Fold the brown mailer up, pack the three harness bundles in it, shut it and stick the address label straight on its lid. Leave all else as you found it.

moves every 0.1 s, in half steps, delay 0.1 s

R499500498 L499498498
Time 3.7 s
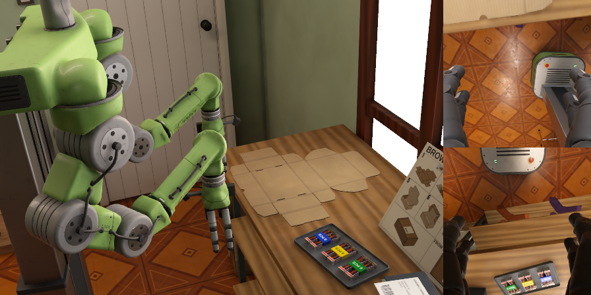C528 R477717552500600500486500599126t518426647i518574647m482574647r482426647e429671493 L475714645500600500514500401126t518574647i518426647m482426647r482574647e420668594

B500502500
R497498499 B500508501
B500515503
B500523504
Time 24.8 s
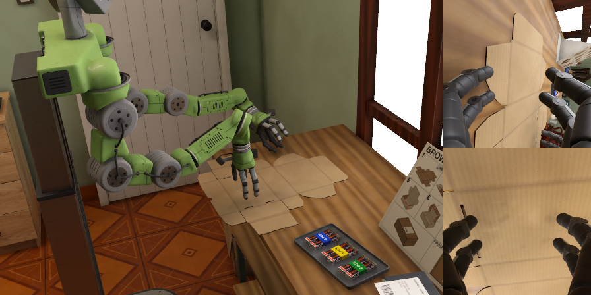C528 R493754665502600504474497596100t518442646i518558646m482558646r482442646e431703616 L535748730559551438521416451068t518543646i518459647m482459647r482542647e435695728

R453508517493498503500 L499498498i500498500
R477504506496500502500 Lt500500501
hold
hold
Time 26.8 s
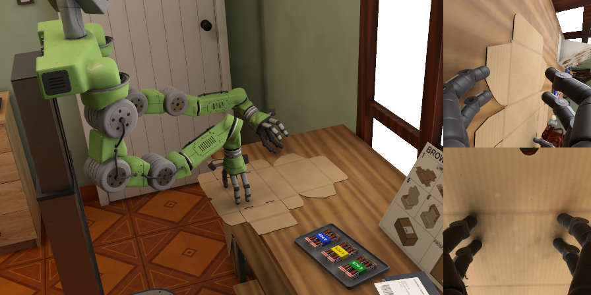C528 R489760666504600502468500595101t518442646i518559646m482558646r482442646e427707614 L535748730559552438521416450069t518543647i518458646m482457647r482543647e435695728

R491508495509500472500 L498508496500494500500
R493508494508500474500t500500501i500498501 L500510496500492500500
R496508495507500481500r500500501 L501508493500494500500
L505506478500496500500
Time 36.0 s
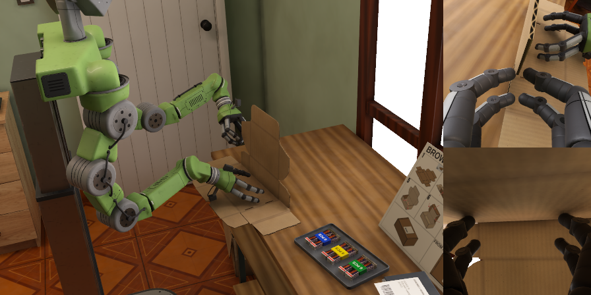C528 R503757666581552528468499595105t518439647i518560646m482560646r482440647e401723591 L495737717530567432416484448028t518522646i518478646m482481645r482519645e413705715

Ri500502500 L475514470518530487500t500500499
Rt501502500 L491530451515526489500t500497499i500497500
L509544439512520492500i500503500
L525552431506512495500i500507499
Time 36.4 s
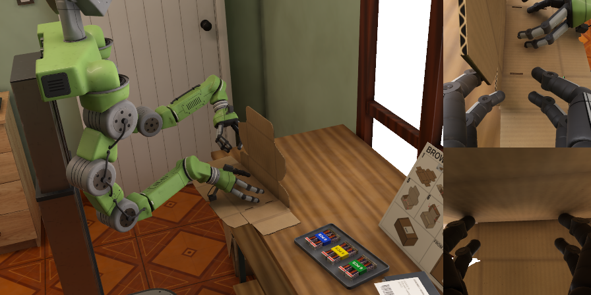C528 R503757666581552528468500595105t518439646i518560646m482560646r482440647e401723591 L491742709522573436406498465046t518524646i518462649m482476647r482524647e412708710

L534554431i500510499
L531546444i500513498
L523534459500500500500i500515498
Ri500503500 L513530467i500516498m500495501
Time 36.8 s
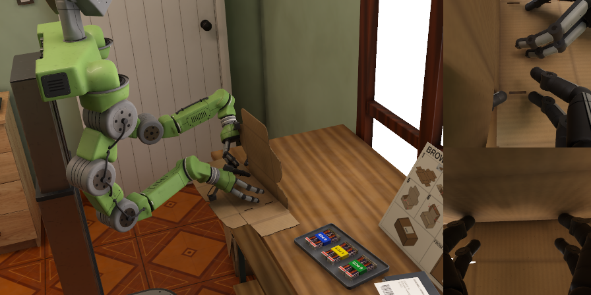C528 R503757666581552528468500595104t518439646i518560646m482560646r482440647e401723591 L498752697522574437405500468043t518524646i518465648m482480646r482524647e414712707

L509530472i500516497
Ri500504500 L505530473i500517497m500492502
L503530474i500517497m500490503
Ri500504500 L502526479i500518497m500489503
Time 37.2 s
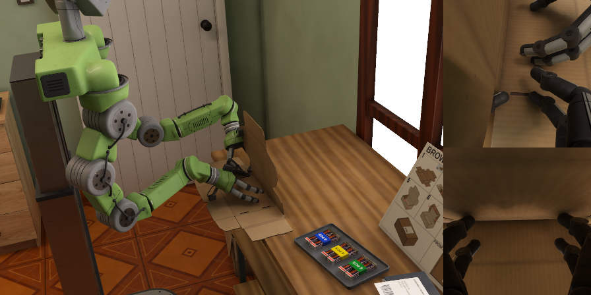C528 R502757666581552528468500595104t519439646i518560647m482560646r482440647e401723591 L500755693523574437406502467039t518524646i518469647m482482645r482524647e414714705

Rt501502501 Li500519496m500487503
L497522488i500519496m500486503
Li500520495m500485503
L498520490t500502500i500519495m500481503r500502500
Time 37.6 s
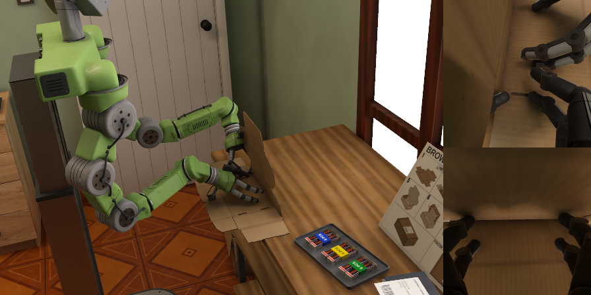C528 R502757666581552527468500595104t519440647i518560647m482560646r482440647e401723591 L500756692524575438406503467037t518524646i518470647m482483645r482524647e413714705

R504510498i500504499 L496508495m500479503
R504512498 L495494503t500503500m500476503r500503500
L494478516t500503500m500475503r500503500
Re501498502 L494464529t500501500i500523494r500501500e509490515
Rt501499500 L492454539t500499500m500478502r500499500
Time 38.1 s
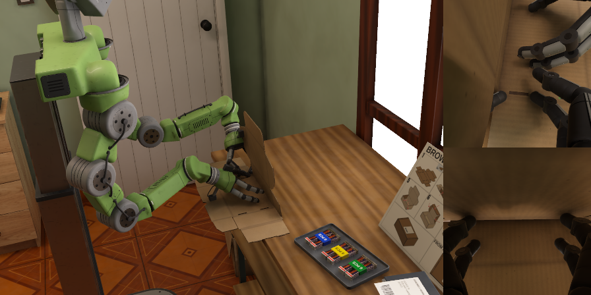C528 R503757666581552527468500595106t518443647i518564646m482560646r482440647e402723591 L499754694521575437405500468043t518527647i518468648m482477646r482527647e414713706

Ri500497501 L489452547i500525493m500478502r500499500
R497512495t501496500i500496501 L484458551i500520493m500485500
Rt502495499i500495501 L480466556t500498500i500508497m500496499r500498500
Rt502495499i500494501 L470470554t500498500i500495501m500510499
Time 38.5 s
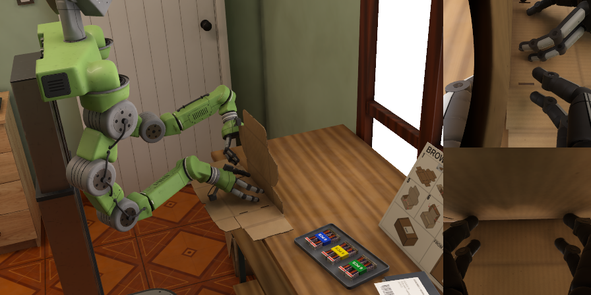C528 R503757666581552528467500595107t518443647i518565646m482560646r482440647e402723591 L497745704522574437405500468023t518526646i518487643m482459648r482526647e415709710

Rt502495499i500494501 L461470544i500490504m500510499r500498500
Rt502495499i500494501 L457474526i500491503m500512499
Ri500493502 L459478510t500499500i500496501m500502499r500498500
L474488501t500495499i500504498m500506498r500493498
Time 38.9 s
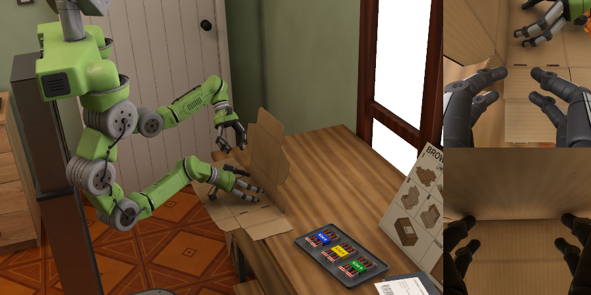C528 R503757666581552528467500595107t518440646i518563646m482560646r482440647e402723591 L488739713522574437405500468030t518524646i518478646m482470647r482524647e410706711

Ri500494502 Lt500500501i500498500m500506500r500499500
L499500498t500501500r500501500
Ri500494501
L500502496t500498500i500501501r500499501
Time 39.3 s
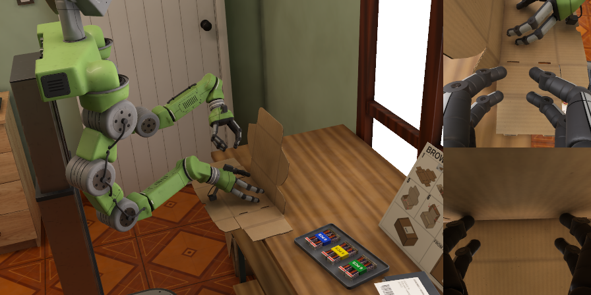C528 R503757666581552528467500595107t518438646i518561647m482560646r482440647e402723591 L486738713522574436405500468030t518523647i518477646m482475647r482522646e409706711

Rt501498500i500494501 L504512480t500499500i500501500m500501500r500499500
L507526462t500492498i500511497m500511497r500489497
Rt501499501 L511540442t500499500i500501500m500502500r500499500
Rt502500501 L514548430t500495499i500508498m500507498r500492498
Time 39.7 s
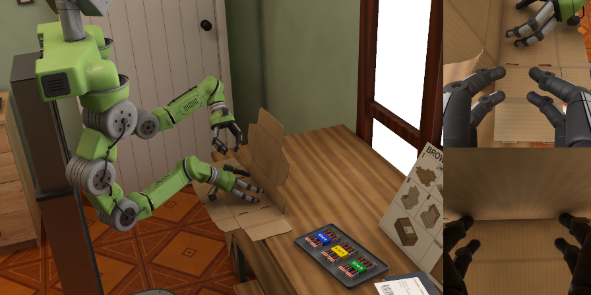C528 R503757666581552528468499595107t518438646i518561647m482560646r482440647e402723591 L487742707521574436405500468021t518519646i518482645m482481646r482518645e408710708

L514550430t500503501i500496501m500497501r500504501
L511544438i500497501m500498501
Rt501500500 L508534455500498500500
L507524468
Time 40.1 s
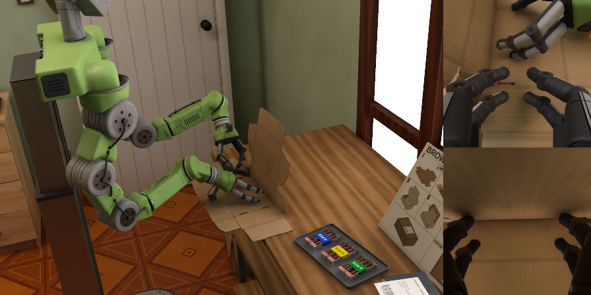C528 R503757666581552528468500595106t519438647i518561647m482560646r482440647e402723591 L490752694521574436405500468024t518521646i518480646m482480646r482519646e406715703

L507522477
R499510494t501501500 L507520481
R498496490 L505520482
R492480484t501503499i500495500m500497500r500502499 L506518484
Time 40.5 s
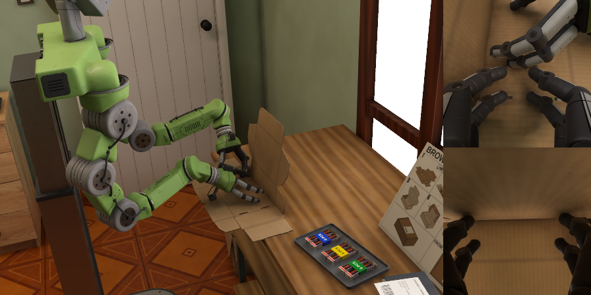C528 R503757666581552528468500595105t519439647i518560647m482560646r482440647e401723590 L492757689522574437405500467026t518521646i518479647m482480646r482520646e406716702

R477474475499500503500t500508500i500493500m500491501r500508500 L500518487
R460480466498500505500t499511500i500490499m500487500r500512500 Lm500497501r500500501
R438486456496500511500t499510500i500490499m500488500r500512500 Lm500497502r500500502
R421486453494500516500t499507500i500489500m500489500r500512500
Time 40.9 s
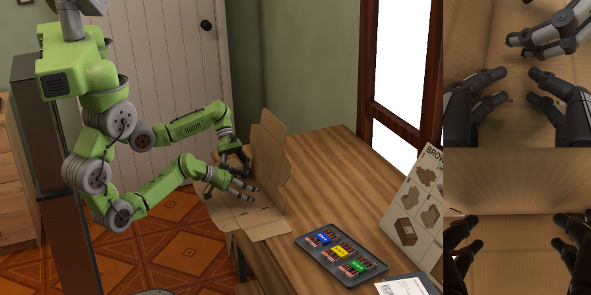C528 R496753660579555527468500595086t519448647i518550647m482550647r482448647e395720583 L492757688522574437406501467026t518521646i518479647m482480645r482520645e406716702

R407492466493500523500t500505500i500488500m500488500r500512500
R399500483491500528500t500505500i500488500m500488500r500512500 Lm500497502r500501503
R396504493488500532500t500507500i500495500m500495500r500510500 Lm500497502r500502503
R398508494488500532500t500508500i500495500m500495500r500505500
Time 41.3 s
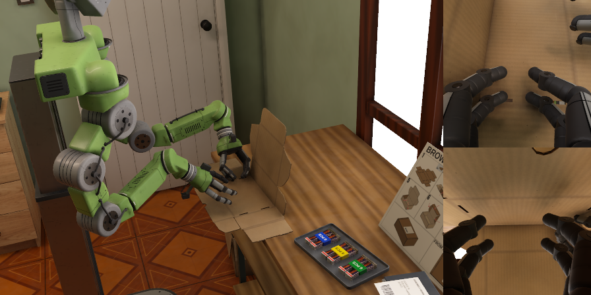C528 R475752654568569523468500595066t518455647i518537647m482537647r482462647e394713572 L492757688522575437406501467026t518521646i518479647m482480646r482519646e406716702

R414526496490500527500t500510500m500497500r500503500 Lm500497502r500503503
R439546497493500519500t500506499i500489498m500489498r500510498
R477550502501500502500t500518496i500471492m500470492r500529492 Lr500504502
R510542508506500484500t500502500i500501500m500500501r500499500
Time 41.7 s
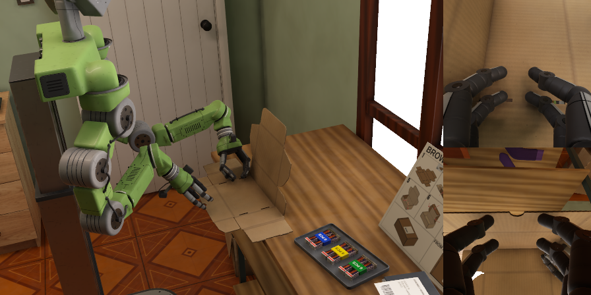C528 R458758653557580519468500595048t518465646i518530646m482530646r482470646e398712568 L492757688522575437406500467026t518521646i518479647m482480646r482519646e406716702

R529528511510500473500t500499501m500508502 Lm500496502r500505502
R532514512511500471500r500484504
R524494509508498479500i500507501r500493501 Lr500505503
R515474504t500499500
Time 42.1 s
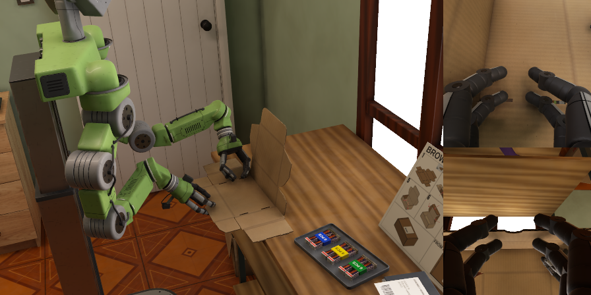C528 R464763655570567523468500595048t518467647i518531646m482531647r482468647e399715566 L492757688522575437406501467026t518521646i518479647m482480646r482519646e406716702

R511458504 Lm500496502r500506503
R511450506499500503500i500502501 Lr500508503
R518450509499500507500
R525452511499502507500i500502501 Lr500509503
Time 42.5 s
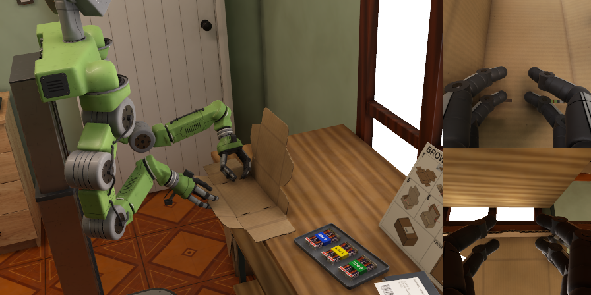C528 R466755656570567524467500594050t519467647i518533647m482533647r482467646e397713568 L493757687523574437406501467026t518521646i518479647m482479647r482518646e406716702

R533456513498502505500
R540462515499500507500 Lr500510503
R545472517496500511500i500501500
R548480518495500513500 Lr500511502
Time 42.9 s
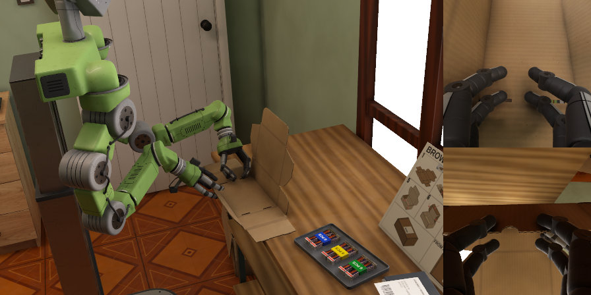C528 R473747658567571523467500594051t519466647i518533647m482533647r482467646e397714577 L493757687523574437406501467026t518521646i518479647m482479647r482518646e406716702

R549490519495500518500 Lr500512502
R550498518494502520500i500502500
R545504517495502518500 Lr500512503
R536506512496500515500 Lm500497501
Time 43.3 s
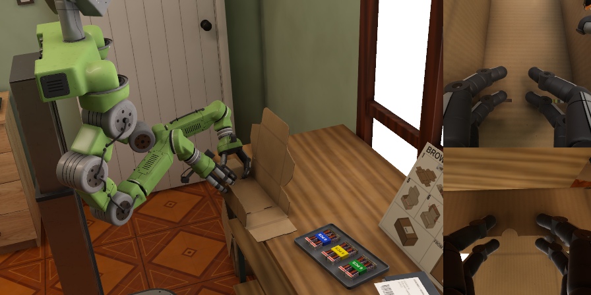C528 R482746661557580519467500595050t518467646i518532647m482533647r482467646e403715591 L493757687523574437406502467026t518521646i518479647m482479647r482520646e406716702

R521504508i500502500
Ri500502500 Lr500512503
R504502500500502500500
hold
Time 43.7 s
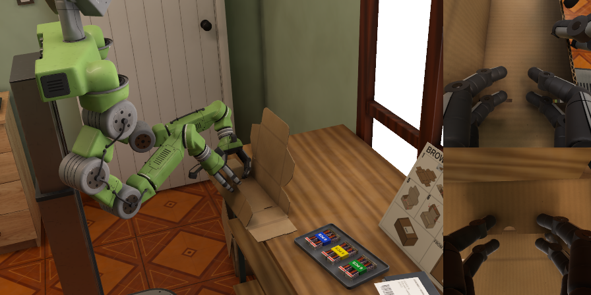C528 R486747662553583518467500594051t518467646i518533646m482533647r482467646e405714594 L493757687523574437405501467025t518521646i518479647m482479647r482520646e406716702

Ri500502501
hold
Lr500512503
hold
R500500500
R485496496503502492500 Lr500513503
R466492489506500484500
R447488481507500477500i500501501
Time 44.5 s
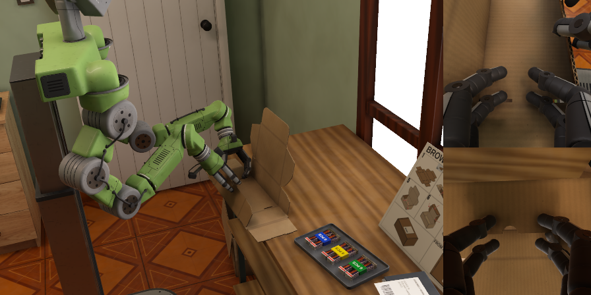C528 R484746662556581519468500595051t518467646i518533646m482533647r482467646e401715589 L493757687523574437405501467026t518521646i518479647m482479647r482521646e406716702

R444482475509502476500e467508420 Le495504498
R482464471510506489500
R529452467511510504500 Lr500513504
R568460466513514518500i500499500
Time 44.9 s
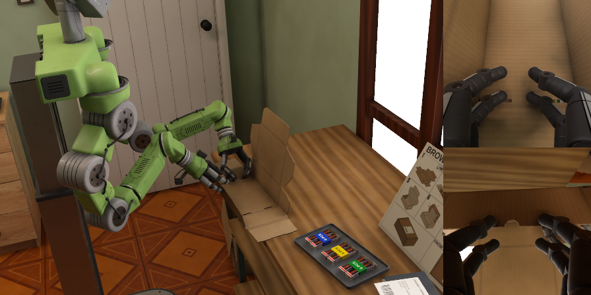C528 R477740656565572523470497595052t518467646i518535647m482533647r482467646e396715581 L493757687523574437405501467026t518521646i518479647m482479647r482520646e406716702

R585482465516518526500i500499499 L492516497t500502500i500497500m500494501r500516503
R577492466516520526500i500499499 L494502496r500517503
R557494471516518526500 L494490492t500503500i500497500m500493501r500518503
R541494474517518527500 L496488467505500502500t500507500i500493500m500488500r500521501
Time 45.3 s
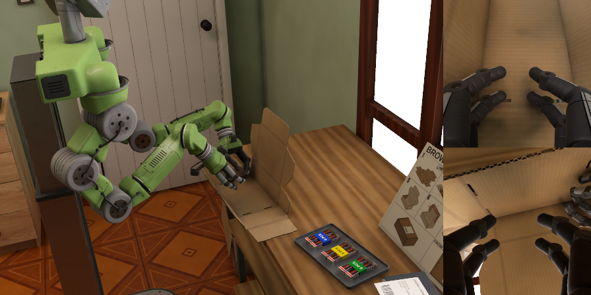C528 R493736649554580524484482597051t518467646i518533647m482533647r482467646e401713594 L492757687522574437405500467030t518523646i518477647m482475647r482529648e406716701

R532494474517520527500 L496490440512500503500t500510500i500490500m500488500r500509499
R525496473514520526500 L497494427516500506500m500494499r500498498
R521498475514518526500 L498498430513500505500m500500499r500492498
R522500476517518527500 L498508457508500503500
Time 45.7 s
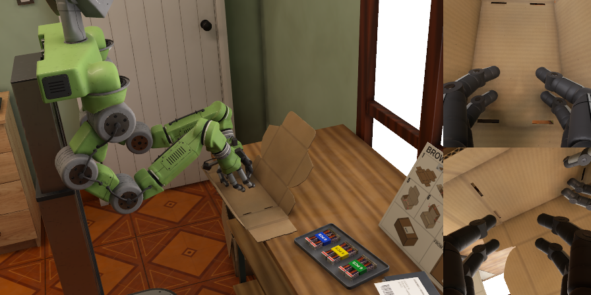C528 R500736644541587528503468595051t518467646i518533646m482533647r482467646e410710599 L492755675519580444406500467048t518532647i518468647m482465647r482539648e405715697

R523500478517518527500 L498516486
R521498479515518528500 L499518498r500498500
R519498478514518526500 L498518501
R520500476514520526500
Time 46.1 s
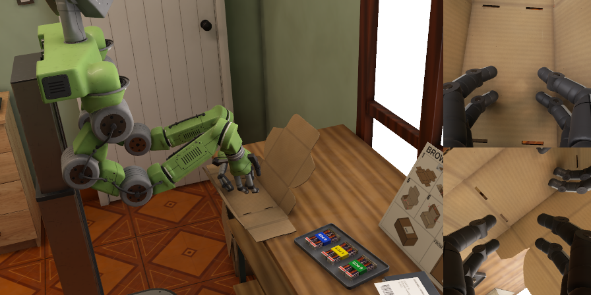C528 R504736639526590534523459589051t518467646i518533646m482533647r482467646e418705600 L492757671519582446406500467050t518533647i518467647m482467646r482535646e405716696

R520502476517520527500 L496516500m500500501
R520504476517518527500 Lr500497500
R517504475516518526500
R514504474514518526500 Lr500496501
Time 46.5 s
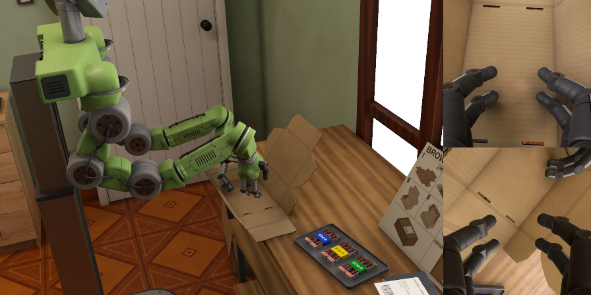C528 R508736634513589543543456579051t518467646i518533646m482533647r482467646e427701600 L492757671519582446406500467050t518533647i518467647m482467646r482535646e405716696

R513504472515518528500
R511506471517518527500 Lr500495501
R511506471517520527500
R508508470514520526500 Lr500495501
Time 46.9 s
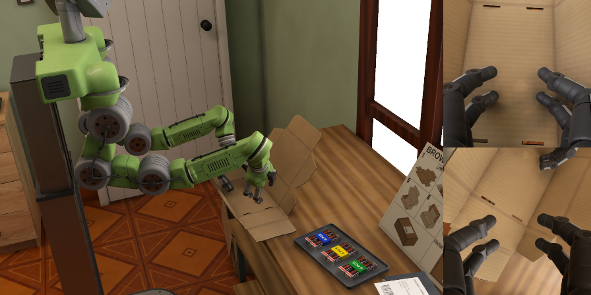C528 R510737628502585553562458566051t518467646i518533646m482533647r482467646e434696597 L492757671519582446406500467050t518533647i518467647m482467646r482535646e405716696

R506508471514518526500 Lm500500501
R504512471515518528500 Lr500494500
R504514471517518527500
R503518474517518527500 Lr500494500
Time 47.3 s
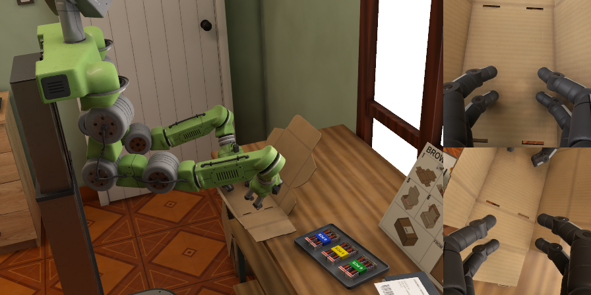C528 R511739622493577563579466551051t518467646i518533646m482533647r482467646e440693593 L492757671519582446406500467050t518533647i518467647m482467647r482535647e405716696

R501520478514520526500 Lr500493500
R497524479514520526500
R496530482515518528500
R493534485517518527500 Lr500492500
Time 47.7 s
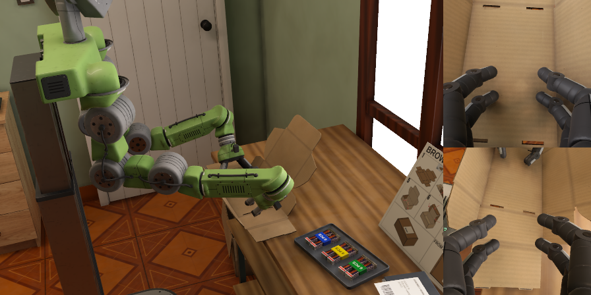C528 R511744618488567573591477535051t518467646i518533646m482533647r482467646e445693589 L492757671519582446406500467050t518533647i518467647m482467647r482535647e405716696

R490540489516518526500
R490540489514518525500
R491538491514516525500
R492530493511514519500 Lr500491500
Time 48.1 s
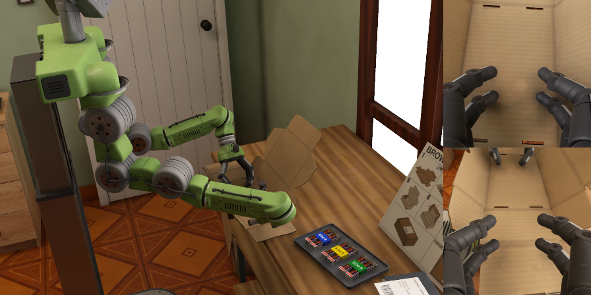C528 R509752615486555582597493521051t518467646i518533646m482533647r482467646e448695585 L492757671519582446406500467050t518533647i518467647m482467647r482535647e405716696

R494520496508510512500
R496510500503504505500
hold
Lr500490499
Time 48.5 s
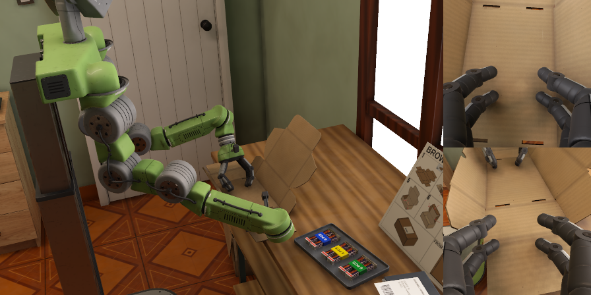C528 R508755614486550586599500516051t518467646i518533646m482533647r482467646e449696584 L492757671519582446406500467050t518533647i518467647m482467647r482534647e405716696

hold
R500500500
hold
R501500502
R502502504
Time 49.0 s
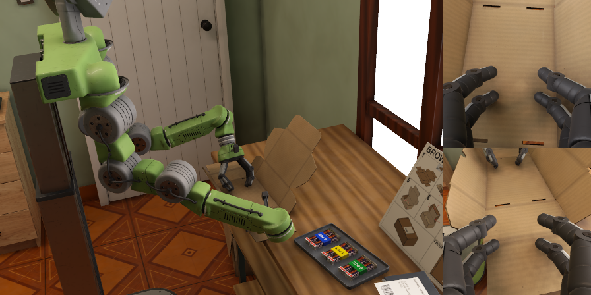C528 R508755614486550585599500516051t518467646i518533646m482533647r482467646e449696584 L492757671519582446406500467050t518533647i518467647m482467647r482532646e405716696

hold
Lr500493500
hold
hold
R507498490500502500500t500494500i500506500m500506500r500494500
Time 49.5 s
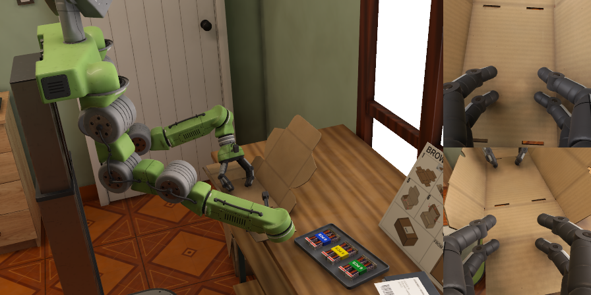C528 R508756615486550585599500516051t518467646i518533646m482533647r482467646e449697584 L492757671519582446406500467050t518533647i518467647m482467647r482532647e405716696

R511498482500504500500t500490500i500510500m500510500r500490500 Lr500494500
R508500485i500509500e506504493
Rm500506500e499506498
Rt500499500
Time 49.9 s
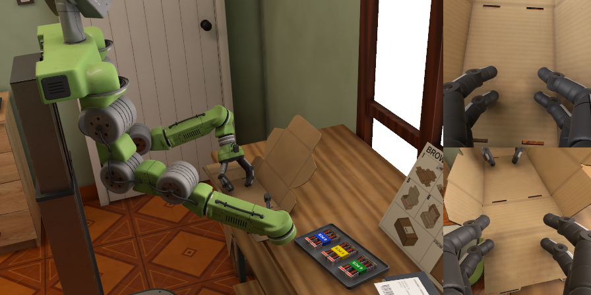C528 R510756612488550586599500514069t518457646i518542646m482542647r482458646e450697583 L492757671519582446406500467050t518533647i518467647m482467647r482532647e405716696

Lr500495500
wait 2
Rt500497500i500503500m500504500r500496500
Rt500481500i500519500m500519500r500481500
Rt500461494i500540494m500540494r500460494 Lr500496500
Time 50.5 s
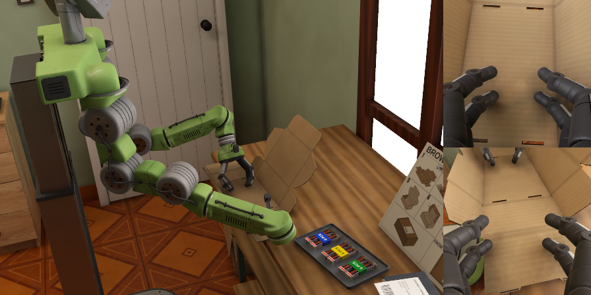C528 R510756612488550586599500514073t518455647i518544646m482544647r482455647e450697583 L492757671519582446406500467050t518533647i518467647m482467647r482532647e405716696

Rt500452485i500550486m500550485r500451486
Rt500461481i500542481m500542481r500458481
Ri500524486r500475486
Rr500489492 Lr500496500
